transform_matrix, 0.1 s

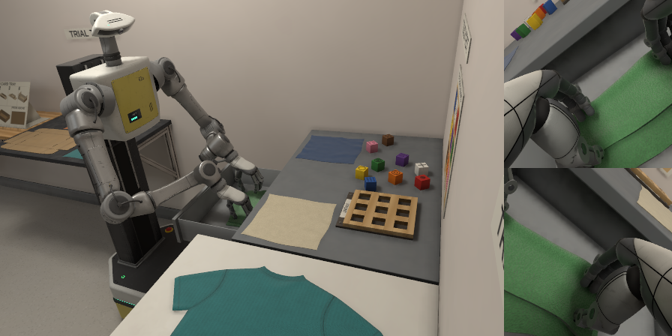R 574 -76 673, 2 0 -100, 100 9 2, 32, tips 15 26 134, 25 75 135, 6 75 136, -11 75 131. L 538 88 696, 5 0 -100, -100 -6 -5, 44, tips 14 -21 134, 25 -81 135, 6 -81 135, -11 -81 132. Base. Camera 1200 -1124 1528, -41 78 -47, 91 41 -11
right matrix: -0.094 0.995 0.017 0.574 0.996 0.094 0.000 -0.076 -0.002 0.016 -1.000 0.673; gripper: 0.032; thumb: 0.015 0.026 0.134; index: 0.025 0.075 0.135; middle: 0.006 0.075 0.136; ring: -0.011 0.075 0.131
left matrix: 0.057 -0.997 0.049 0.538 -0.998 -0.057 0.000 0.088 0.003 -0.049 -0.999 0.696; gripper: 0.044; thumb: 0.014 -0.021 0.134; index: 0.025 -0.081 0.135; middle: 0.006 -0.081 0.135; ring: -0.011 -0.081 0.132
base: 0.000 0.000 0.000

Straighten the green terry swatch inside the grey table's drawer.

right matrix: -0.094 0.995 0.016 0.574 0.996 0.094 0.000 -0.076 -0.002 0.016 -1.000 0.672; index: 0.024 0.075 0.135
left matrix: 0.044 -0.998 0.048 0.538 -0.999 -0.044 -0.001 0.091 0.003 -0.048 -0.999 0.698; thumb: 0.014 -0.020 0.134; middle: 0.007 -0.082 0.135; ring: -0.011 -0.082 0.132
